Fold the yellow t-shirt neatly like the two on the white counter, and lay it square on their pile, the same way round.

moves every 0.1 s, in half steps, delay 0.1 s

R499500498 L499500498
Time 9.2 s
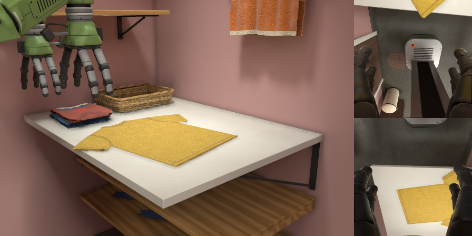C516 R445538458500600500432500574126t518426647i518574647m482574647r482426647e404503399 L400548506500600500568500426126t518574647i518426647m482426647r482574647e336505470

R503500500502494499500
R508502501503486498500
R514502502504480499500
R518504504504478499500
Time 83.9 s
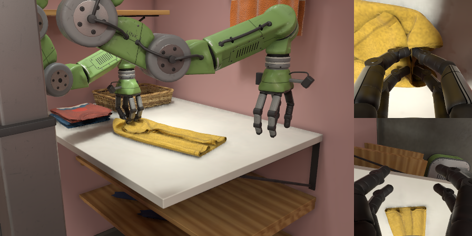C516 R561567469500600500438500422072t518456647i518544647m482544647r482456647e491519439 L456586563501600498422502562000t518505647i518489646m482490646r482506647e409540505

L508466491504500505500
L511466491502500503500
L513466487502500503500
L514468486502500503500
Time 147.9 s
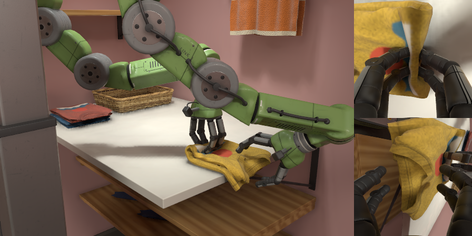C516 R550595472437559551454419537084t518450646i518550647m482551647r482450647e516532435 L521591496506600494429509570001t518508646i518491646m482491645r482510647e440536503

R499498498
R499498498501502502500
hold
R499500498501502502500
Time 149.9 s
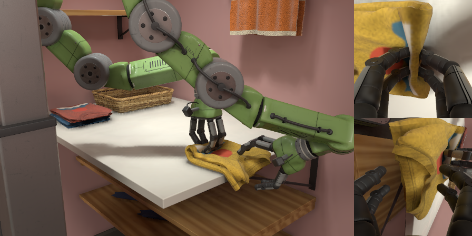C516 R550597472436554556459416535084t518450646i518550647m482551647r482450647e519532434 L521591496506600494429509570001t518508646i518491646m482491645r482510647e440536503

hold
R496500501
R494498505
R492498506501500502500
R491498507
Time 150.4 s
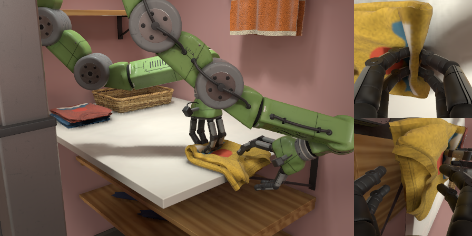C516 R550597473436553556460415535084t518450646i518550647m482551647r482450647e519532434 L521591496506600494429509570001t518508646i518491646m482491645r482510647e440536503

R489498509
R489496509500502500500
R488498507
R488498507
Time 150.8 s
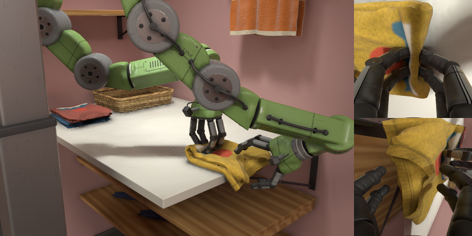C516 R548597474436553556460415535084t518450646i518550647m482551647r482450647e516533435 L521591496506600494429509570001t518508646i518491646m482491645r482510647e440536503

R489498509
R489498509
R489498509
R489498509
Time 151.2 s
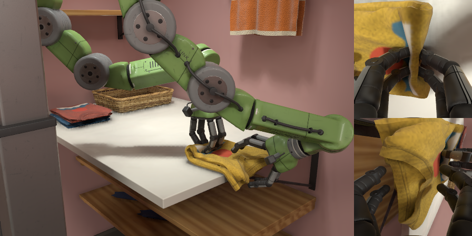C516 R546597476437553556460415535084t518450646i518550647m482551647r482450647e514535435 L521591496506600494429509570001t518508646i518491646m482491645r482510647e440536503

R488498507
R491498507
R494498505
hold
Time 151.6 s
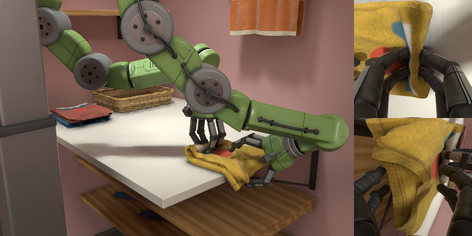C516 R544597477436553556460415535084t518450646i518550647m482551647r482450647e513535436 L521591496506600494429509570001t518508646i518491646m482491645r482510647e440536503

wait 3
Rt500503500i500498500m500497500r500502500
R499498498t500505500i500495500m500495500r500505500
R500498497m500495500
R500496497t500503500i500495500m500495500r500505500
R500496497i500495500m500495500r500505500
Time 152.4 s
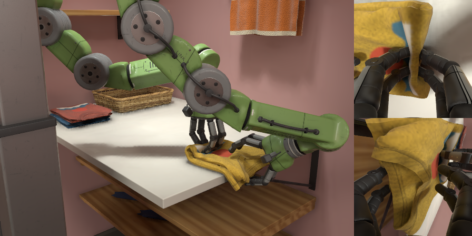C516 R545597477436553556460415535076t518454646i518546647m482546647r482454647e513535435 L521591496506600494429509570001t518508646i518491646m482491645r482510647e440536503

R500498497500500500500t500501500i500495500m500495500r500505500
R502498496t500502500i500495500m500495500r500505500
Rt500505500i500495500m500495500r500505500
R500496497500500500500t500505500i500495500m500495500r500505500
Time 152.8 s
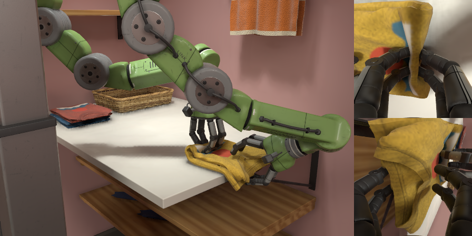C516 R545596476436553556461415535069t518456646i518541647m482541647r482459647e514535435 L521591496506600494429509570001t518508646i518491646m482491645r482510647e440536503

R500496497t500505500i500495500m500495500r500505500
R502496496t500505500i500495500m500495500r500505500
Rt500505500i500495500m500495500r500505500
R500498497t500505500i500495500m500495500r500505500
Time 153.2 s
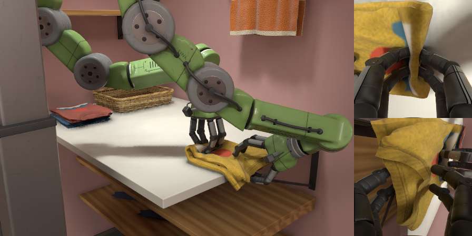C516 R546596476436553556461415535056t518463646i518535647m482535647r482465647e514534435 L521591496506600494429509570001t518508646i518491646m482491645r482510647e440536503

R500498497t500505500i500495500m500495500r500505500
R502496496t500505500i500495500m500495500r500505500
Rt500505500i500495500m500495500r500505500
R502496499t500505500i500495500m500495500r500506500
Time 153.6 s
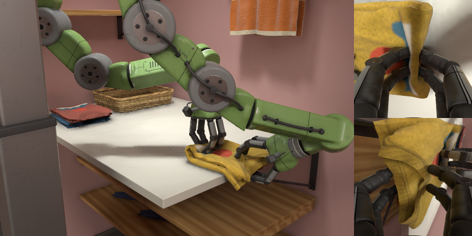C516 R547596475436552556461415535045t518469646i518529647m482529647r482470647e515534435 L521591496506600494429509570001t518508646i518491646m482491645r482510647e440536503

R500498497t500505500i500495500m500495500r500506500
R502498496t500505500i500495500m500495500r500506500
R502498496t500505500i500494500m500495500r500506500
R500496497t500505500i500494500m500495500r500506500
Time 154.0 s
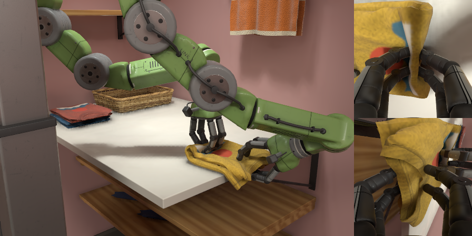C516 R547596475436552556461415535033t518475646i518524647m482524647r482477647e516533435 L521591496506600494429509570001t518508646i518491646m482491645r482510647e440536503

R500496497t500505500i500494500m500495500r500506500
R500498497t500505500i500494500m500495500r500506500
R502498496t500505500i500494500m500495500r500506500
R500498497t500505500i500494500m500495500r500506500
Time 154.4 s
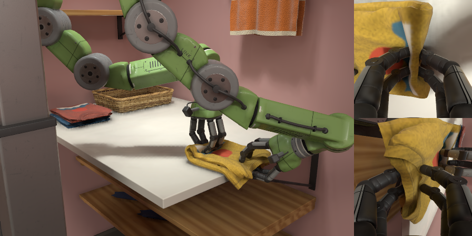C516 R548595474436552556461415535020t518481647i518517647m482518647r482484647e517533435 L521591496506600494429509570001t518508646i518491646m482491645r482510647e440536503

R500496497t500505500i500494500m500495500r500506500
R500496497t500505500i500494500m500494500r500506500
R500498497t500505500i500493499m500494499r500507499
R500498497t500505500i500493499m500493499r500507499
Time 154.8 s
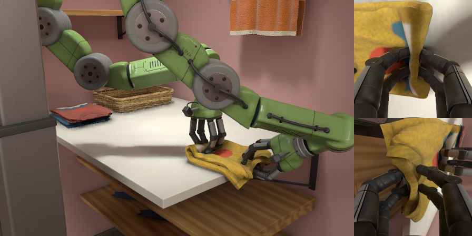C516 R549595473436553556461415535008t518487647i518511647m482515648r482489648e517533434 L521591496506600494429509570001t518508646i518491646m482491645r482510647e440536503

Rt500505500i500493499m500492499r500508499
Rt500505500i500493500m500497499r500508499
Rt500506499i500493499r500509498
Rt500507499i500496498r500504498
